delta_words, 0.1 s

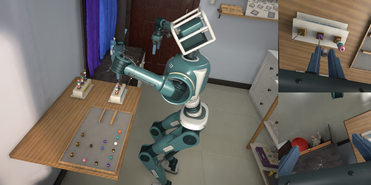R 187 583 1435, 0 100 0, -34 0 -94, 110. L -73 709 1200, 1 100 -1, -16 -1 -99, 16. Base. Camera 883, 6 57 82, 100 -10 0

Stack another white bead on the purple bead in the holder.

R right 0 L right 2 away 13 tipaway 0 close 3 B500500500
